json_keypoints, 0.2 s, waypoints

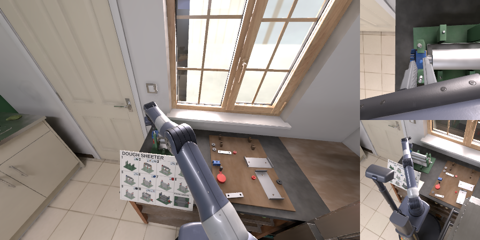R 667 413 214, 33 10 -94, 29 -96 0, 15. Base. Camera 28 164 798, 78 8 -61, 10 -99 0
{"arm": {"points": [627.5, 401.3, 326.9, 661.7, 429.4, 214.0, 671.7, 396.3, 214.0]}, "base": [0.0, 0.0, 0.000]}

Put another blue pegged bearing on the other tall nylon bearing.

{"arm": {"points": [632.4, 382.1, 363.5, 666.7, 410.0, 250.6, 676.8, 377.0, 250.8]}, "base": [0.0, -0.8, 0.000]}
